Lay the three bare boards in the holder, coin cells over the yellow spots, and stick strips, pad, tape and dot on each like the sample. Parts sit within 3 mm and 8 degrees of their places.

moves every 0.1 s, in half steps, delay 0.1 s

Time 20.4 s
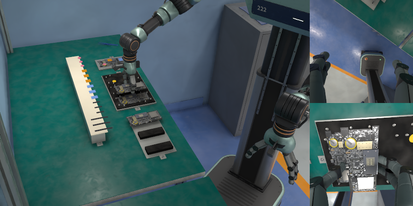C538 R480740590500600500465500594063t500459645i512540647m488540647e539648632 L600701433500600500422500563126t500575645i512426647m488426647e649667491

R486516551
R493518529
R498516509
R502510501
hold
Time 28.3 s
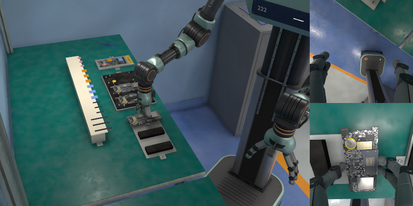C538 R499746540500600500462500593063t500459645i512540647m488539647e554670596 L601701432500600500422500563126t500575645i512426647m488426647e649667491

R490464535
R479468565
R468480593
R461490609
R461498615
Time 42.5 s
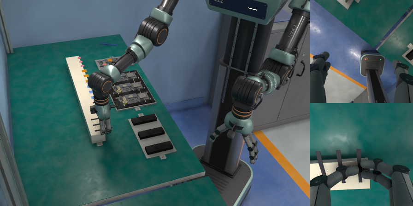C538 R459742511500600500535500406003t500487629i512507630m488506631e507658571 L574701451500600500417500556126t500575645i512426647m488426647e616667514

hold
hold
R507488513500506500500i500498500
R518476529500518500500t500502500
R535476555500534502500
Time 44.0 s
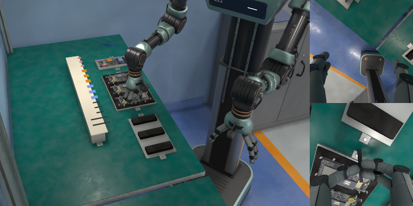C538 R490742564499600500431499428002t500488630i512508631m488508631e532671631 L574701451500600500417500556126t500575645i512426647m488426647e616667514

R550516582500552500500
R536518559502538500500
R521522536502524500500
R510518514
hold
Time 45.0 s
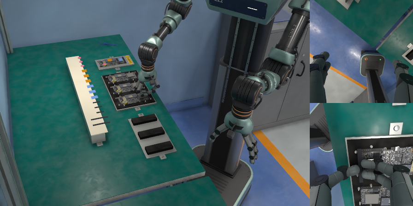C538 R501748584500600501407500464002t500488630i512508631m488508631e538663649 L574701451500600500417500556126t500575645i512426647m488426647e616667514

R502506500498502500500
R502506500
hold
Rt500499500i500501500m500501500
Rt500498500i500502500m500502500
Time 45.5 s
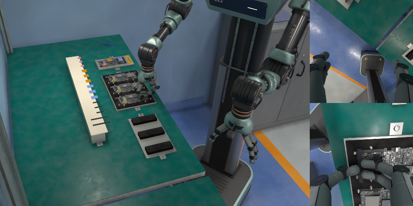C538 R501749584500600500406500465002t500488630i512508631m488508630e538663649 L574701451500600500417500556126t500575645i512426647m488426647e616667514

Rt500497500i500504500m500504500
Rt500496500i500505501m500505501
Ri500505501m500505501
Ri500504501m500504501
Ri500504501m500504501
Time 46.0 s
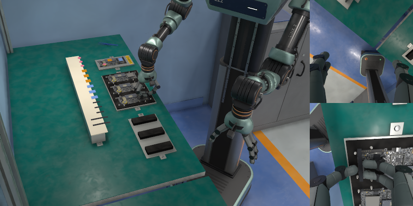C538 R501749584500600500407500464010t500484630i512511630m488511630e538663649 L574701451500600500417500556126t500575645i512426647m488426647e616667514

hold
Ri500503501
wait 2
R500496500498500507500
R498494500497500513500
R493494498494500516500t500501500m500501500
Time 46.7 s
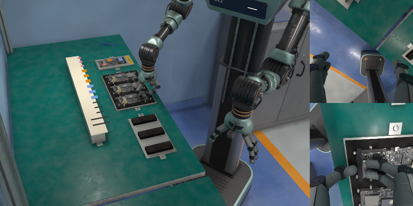C538 R501749584497600499407497465014t500483630i512515631m488515631e539663649 L574701451500600500417500556126t500575645i512426647m488426647e616667513

R486496495493500514500
R488500495496500509500i500499500m500500499
R493504498
R500506498i500499499m500499500
R500506502
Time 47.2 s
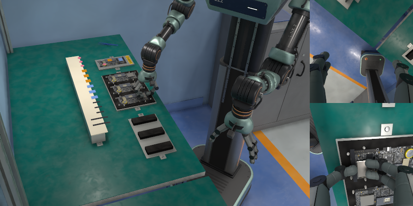C538 R498749582489599496407488465013t500484630i512514631m488515630e542663650 L574701451500600500417500556126t500575645i512426647m488426647e616667514

hold
R500502502
hold
hold
hold
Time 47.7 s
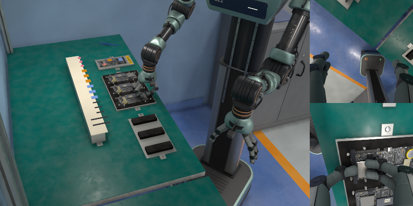C538 R498749582489599496407488465012t500485629i512514630m488514631e542663649 L574701451500600500417500556126t500575645i512426647m488426647e616667514

R500498502t500499502
R500494502
R500490502t500498502
R502488501t500499501
Rt500500499
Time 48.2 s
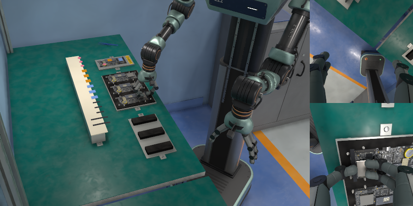C538 R498748582489599496407488465013t500484630i512514630m488514631e541663650 L574701451500600500417500556126t500575645i512426647m488426647e616667513

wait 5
R502498500
hold
hold
hold
R494486493500492500500
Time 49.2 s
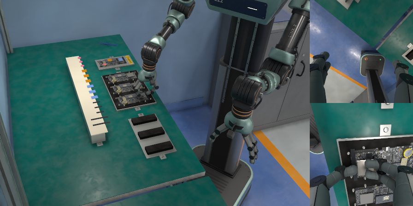C538 R498748582489599496407488465013t500484629i512514630m488514631e542662650 L574701451500600500417500556126t500575645i512426647m488426647e616667514

R484472479502480500500
R464468449502460500500
R445476423504442499500
R432480404506430499500
R429482398507428496500
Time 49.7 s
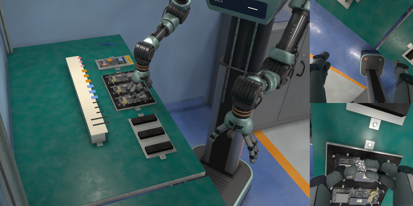C538 R490742570491599495423490437013t500484629i512514630m488514631e535666643 L574701451500600500417500556126t500575645i512426647m488426647e616667513

R429484398505426497500
R429484400505424497500
R429484400506424499500
R429484398506426499500
R432486402504428499500
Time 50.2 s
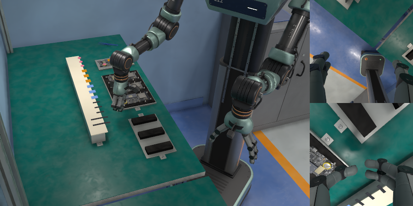C538 R471739543497600497478496402013t500484629i512514630m488514631e521672613 L574701451500600500417500556126t500575645i512426647m488426647e616667514

R435490405504430499500
R442498418504438499500
R455506435504450499500
R471512460502466500500
R489516482500484500500
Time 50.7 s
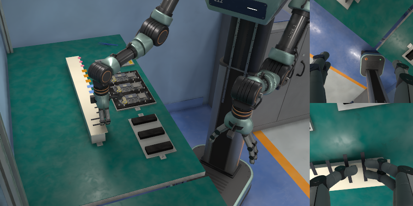C538 R456739522500600500531500405013t500484629i512514630m488514631e508664583 L574701451500600500417500556126t500575645i512426647m488426647e616667514

R497512497499494502500
hold
hold
hold
hold
R502502501
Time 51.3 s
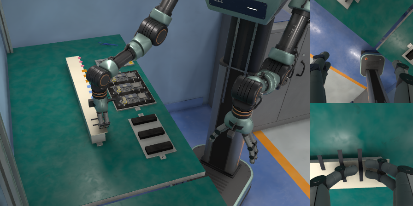C538 R455741521500600500536500407013t500484629i512514630m488514631e506662579 L574701451500600500417500556126t500575645i512426647m488426647e616667514

R502506501
hold
R502502501502500500500t500504500i500496500m500496500
Rt500505500m500495500
Ri500496500
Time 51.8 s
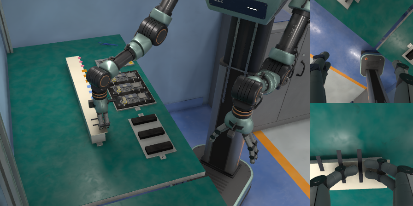C538 R455742520500600500536500407009t500486629i512512630m488512630e506662578 L574701451500600500417500556126t500575645i512426647m488426647e616667514

R501500504t500499500i500496500m500496500
Ri500496500m500496500
Ri500496501m500496501
Ri500496501m500499501
Rt500502500i500501500m500501500
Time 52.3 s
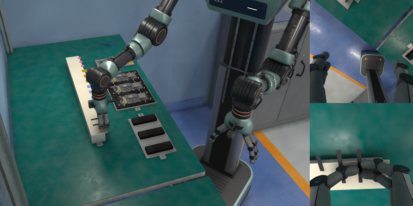C538 R455742520500600500536500407003t500486629i512507630m488506630e506661578 L574701451500600500417500556126t500575645i512426647m488426647e616667514

Rt500504499i500500499m500499499
Ri500500499
hold
Ri500498499
hold
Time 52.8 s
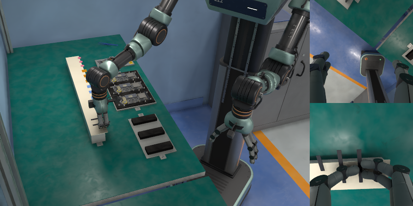C538 R455742520500600501536500407003t500488629i512507630m488507630e506661578 L574701451500600500417500556126t500575645i512426647m488426647e616667514

R503498503
R507488513500506500500i500499500
R513476528500516500500t500502500m500499500
R528476561498534500500
R542486593498548500500
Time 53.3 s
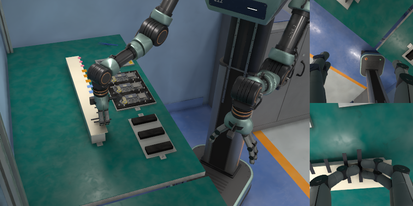C538 R457739524500600500528500404002t500488630i512507631m488507631e507664582 L574701451500600500417500556126t500575645i512426647m488426647e616667514

R554498616500560500500t500501499
R558502624500564500500
R559508625500566498500
R556510624500566498500
R556512624500566498500
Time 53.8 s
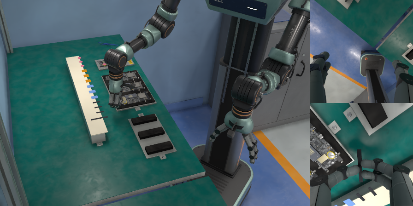C538 R470739554500600500475500403002t500488630i512507631m488507631e516671615 L574701451500600500417500556126t500575645i512426647m488426647e616667514

R556510622500566500500
R558512624500566500500
R555510620500564500500
R555510618500564498500
R551510611500560498500
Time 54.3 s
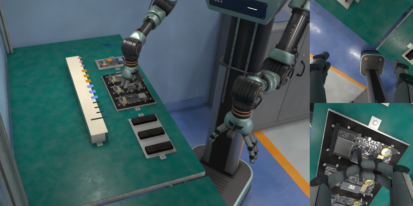C538 R484742586499600500426499433002t500488630i512507631m488507631e519659649 L574701451500600500417500556126t500575645i512426647m488426647e616667514

R544512594500552498500
R535514574502540500500
R522518546502526500500
R513520526500514500500
R506514509
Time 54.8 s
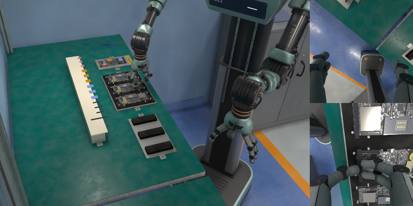C538 R492747605500600500407500464002t500488630i512507631m488507631e519644666 L574701451500600500417500556126t500575645i512426647m488426647e616667513

hold
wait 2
R500500500
R500504500
R502506500
Ri500499500
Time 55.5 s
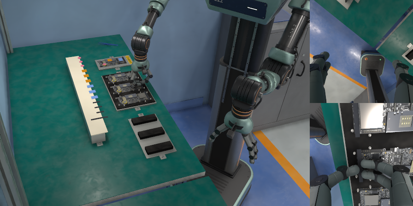C538 R492748605500600500406500465002t500488630i512507631m488507631e521646665 L574701451500600500417500556126t500575645i512426647m488426647e616667513

R502500501t500501500i500499500m500499500
Rt500499500i500501500m500501500
Rt500498500i500503500m500503500
Rt500496500i500504500m500504500
Rt500496500i500505500m500505500
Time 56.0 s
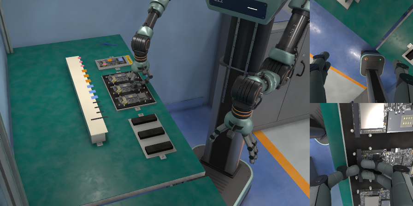C538 R492749605500600500407500464004t500487630i512508630m488508630e521646665 L574701451500600500417500556126t500575645i512426647m488426647e616667514

Rt500498500m500504501
Ri500504501m500504501
hold
Rm500503501
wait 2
R500496500500500506500
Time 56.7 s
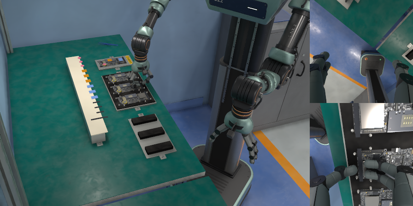C538 R492749605500600500407500465012t500484630i512513631m488513631e521646665 L574701451500600500417500556126t500575645i512426647m488426647e616667513

R498492499497500513500
R495494497494502516500i500502500m500501500
R488496495494502516500i500501500
R491500496496500509500
R495504497t500501500
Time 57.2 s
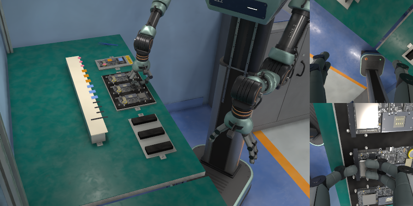C538 R490748605490599497407490465014t500484630i512515631m488514631e524645666 L574701451500600500417500556126t500575645i512426647m488426647e616667513

R500506498
R502506500
hold
R500502502
Rt500499501
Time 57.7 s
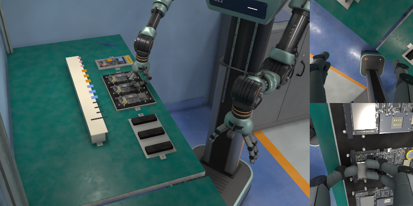C538 R490749604489599496407488465012t500485629i512515631m488515631e525646666 L574701451500600500417500556126t500575645i512426647m488426647e616667513

hold
Rm500499500
hold
Rt500498502
hold
R500498502
R500482502
R500462502m500501500
R502440501
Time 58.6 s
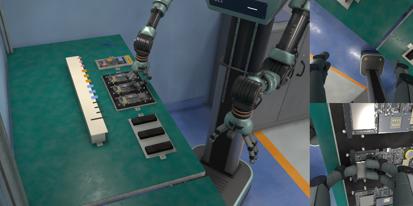C538 R489748604489599496407488465013t500484630i512514631m488514631e523645666 L574701451500600500417500556126t500575645i512426647m488426647e616667513

R502432501t500501499
R502442501
R504462501
R504478499
hold
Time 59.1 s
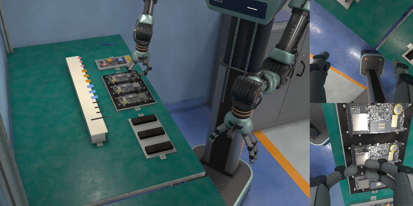C538 R489735604489599496407488465013t500484630i512514631m488515631e509631670 L574701451500600500417500556126t500575645i512426647m488426647e616667513

hold
hold
B498497501
B491488505
B481475510
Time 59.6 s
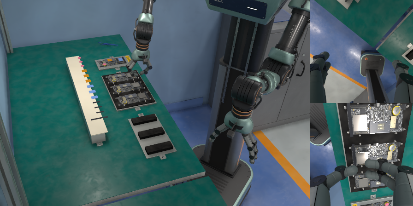C538 R489734604489599496407488465013t500485630i512514631m488515631e507629671 L574701451500600500417500555126t500575645i512426647m488426647e616667514

B472463515
R498502515498500500500 B466455518
B465453518
B468457516
B474465514
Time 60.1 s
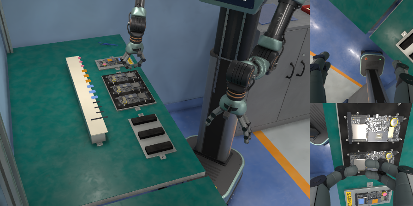C538 R480734624489599495409488460013t500485630i512514631m488515631e496629687 L573700476500600500414500551126t500575645i512426647m488426647e612667536

B484478510
B494492504
hold
hold
hold
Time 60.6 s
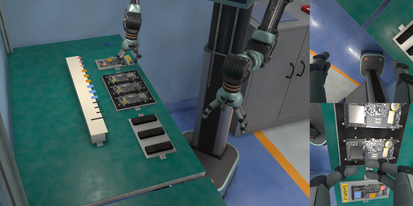C538 R476734629489599495410488458013t500485630i512514631m488515631e489630696 L572701482500600500413500549126t500575645i512426647m488426647e610667548

hold
hold
hold
hold
hold
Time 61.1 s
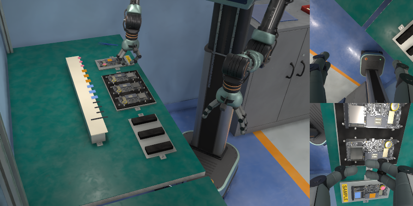C538 R476734629489599495410488458013t500485630i512514631m488515631e489629696 L572701483500600500413500549126t500575645i512426647m488426647e609667548

hold
R501498498
R497498486500496500500
R492498467500488500500
R483500434502474500500
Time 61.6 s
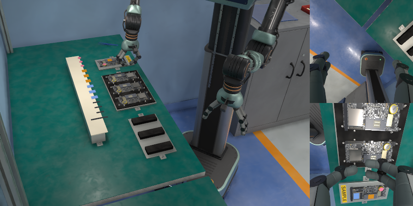C538 R475734627489599495411488456013t500485630i512514631m488515631e489631696 L572701483500600500413500549126t500575645i512426647m488426647e609667548

R478500406504460499500
R475498385504450499500
R473500379504446499500
R471502375504444499500
R471502375504444499500
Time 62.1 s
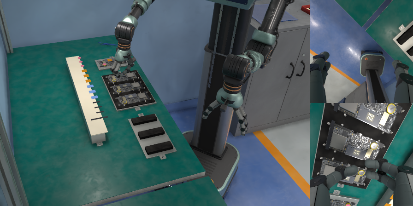C538 R469735600493600494434491425013t500485630i512514631m488515631e500656679 L572701483500600500413500549126t500575645i512426647m488426647e609667548

R471500375504444499500
R471502375504446499500
R469502378504446499500
R469502378504444499500
R469500376504444501500
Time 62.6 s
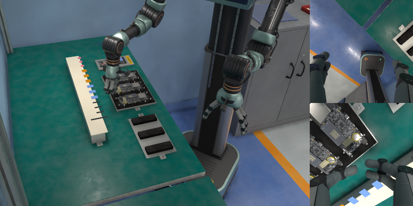C538 R462736568497600496477496403013t500485630i512514631m488515631e504671642 L572701483500600500413500549126t500575645i512426647m488426647e609667548

R471502375504446501500
R473502383504448499500
R474502395502452500500
R478504413502460500500
R482510428502466500500
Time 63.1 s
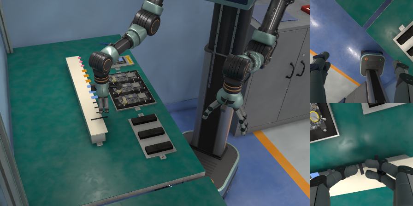C538 R454737538500600499522499403013t500485630i512514631m488515631e499665607 L572701482500600500413500549126t500575645i512426647m488426647e610667549

R491514457500478500500
R497516480500490500500
R501512498
hold
hold
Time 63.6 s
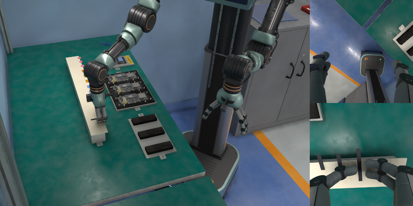C538 R452741529500600500536500407013t500485630i512514631m488515631e494653591 L572701483500600500413500549126t500575645i512426647m488426647e610667549

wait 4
R501496504
hold
hold
hold
R503500503
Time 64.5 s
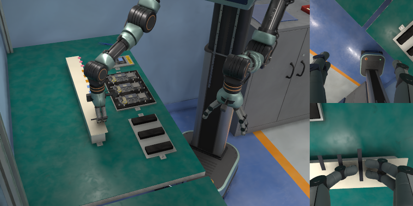C538 R452741529500600500535500406013t500485630i512514631m488515631e494654591 L572701483500600500413500549126t500575645i512426647m488426647e610667549

R503504503
R503506503
hold
Rt500505500i500495500m500495500
hold
